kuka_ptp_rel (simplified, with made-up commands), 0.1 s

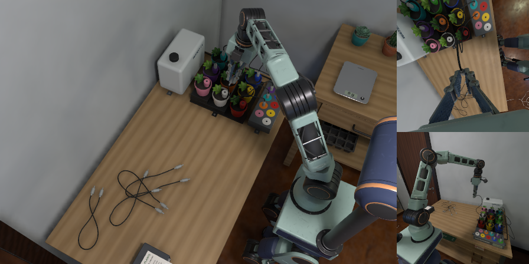R joints -3 26 -52 86 29 80 42, 463 -248 374, 10 11 -99, -99 8 -9, 12. Torso joints 400. Base. Camera 179 608 1511, 22 -44 -87, -89 -46 0

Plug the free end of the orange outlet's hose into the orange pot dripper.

PTP_REL {A1 0.95, A2 0.94, A3 -0.09, A4 -1.02, A5 -1.65, A6 -2.43, A7 -2.80}
GRIP(0.0)
